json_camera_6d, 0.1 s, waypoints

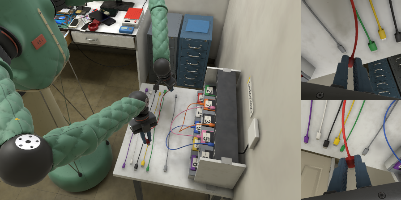R -16 178 1085, 16 83 54, 90 -35 26, 15. L 114 -66 1379, 27 47 84, -61 -59 53, 11. Base. Camera 1080, -3 -65 -76
{"right": {"position": [-0.016, 0.178, 1.085], "rotation": [-0.402, -0.442, 0.802, 0.901, -0.348, 0.260], "gripper": 0.015}, "left": {"position": [0.114, -0.066, 1.379], "rotation": [-0.744, 0.656, -0.126, -0.610, -0.591, 0.528], "gripper": 0.011}, "base": [0.000, 0.000, 0.000]}

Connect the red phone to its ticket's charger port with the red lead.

{"right": {"position": [0.002, 0.133, 1.072], "rotation": [-0.589, -0.349, 0.729, 0.776, -0.495, 0.391], "gripper": 0.000}, "left": {"position": [0.132, -0.063, 1.368], "rotation": [-0.860, 0.510, 0.003, -0.405, -0.687, 0.604], "gripper": 0.000}, "base": [0.000, 0.000, 0.000]}
